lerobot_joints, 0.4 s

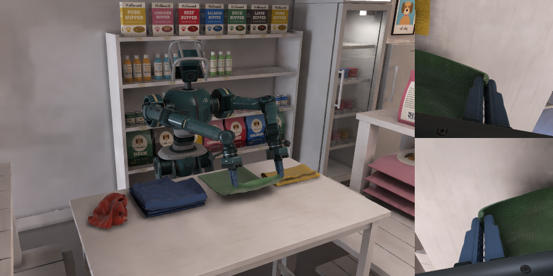R joints 100 6 -114 50 -82 63 -45, 671 -62 1009, 37 1 -93, -93 0 -37, 4. L joints 100 23 -111 61 -88 62 -50, 673 183 1010, 38 2 -93, 93 0 38, 4. Torso joints 432. Base. Camera 1919 -830 1723, -84 43 -33, 45 89 1
{"right_j1.pos": 100.0, "right_j2.pos": 5.5, "right_j3.pos": -114.4, "right_j4.pos": 50.3, "right_j5.pos": -82.2, "right_j6.pos": 62.8, "right_j7.pos": -44.8, "right_grip.pos": 4, "left_j1.pos": 100.0, "left_j2.pos": 22.8, "left_j3.pos": -111.4, "left_j4.pos": 60.6, "left_j5.pos": -87.9, "left_j6.pos": 62.5, "left_j7.pos": -50.5, "left_grip.pos": 4, "t1.pos": 431.5, "forward.pos": 0.0, "left.pos": 0.0, "turn_left.pos": 0.0}

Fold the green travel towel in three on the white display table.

{"right_j1.pos": 100.8, "right_j2.pos": 6.4, "right_j3.pos": -114.7, "right_j4.pos": 52.8, "right_j5.pos": -82.6, "right_j6.pos": 62.6, "right_j7.pos": -43.2, "right_grip.pos": 0, "left_j1.pos": 100.6, "left_j2.pos": 23.6, "left_j3.pos": -111.6, "left_j4.pos": 62.5, "left_j5.pos": -88.4, "left_j6.pos": 62.5, "left_j7.pos": -49.2, "left_grip.pos": 0, "t1.pos": 431.6, "forward.pos": -0.1, "left.pos": 0.0, "turn_left.pos": 0.0}
